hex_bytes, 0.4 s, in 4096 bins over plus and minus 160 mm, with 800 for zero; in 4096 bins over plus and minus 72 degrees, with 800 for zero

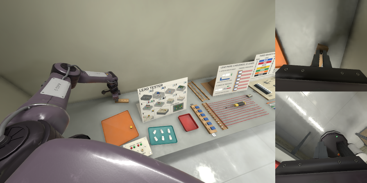R 447 599 -160, 0 100 1, -46 1 -89, 0. L -196 720 495, 0 100 0, -25 0 97, 9. Base. Head 20 50. Camera 755, 0 77 64, 100 0 0

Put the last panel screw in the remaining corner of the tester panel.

800800800800800800FFD80280A7CC800800800FFE800800800800800
